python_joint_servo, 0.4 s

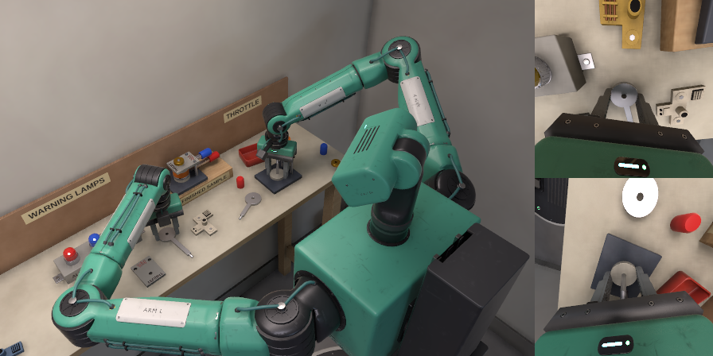R joints 117 34 -126 106 -72 66 120, 564 -171 28, 0 0 -100, 86 51 -1, 44. L joints 83 44 -82 100 85 -93 38, 600 215 15, 1 -1 -100, -31 -95 1, 45. Torso joints 557. Base. Camera -247 549 1041, 55 -46 -69, -66 -75 -2
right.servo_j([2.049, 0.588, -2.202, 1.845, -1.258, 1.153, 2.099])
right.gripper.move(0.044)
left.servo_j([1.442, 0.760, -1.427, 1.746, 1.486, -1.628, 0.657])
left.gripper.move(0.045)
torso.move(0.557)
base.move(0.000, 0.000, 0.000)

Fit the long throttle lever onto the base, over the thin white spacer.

right.servo_j([2.050, 0.588, -2.202, 1.847, -1.257, 1.153, 2.101])
right.gripper.move(0.068)
left.servo_j([1.485, 0.756, -1.396, 1.748, 1.526, -1.682, 0.679])
left.gripper.move(0.035)
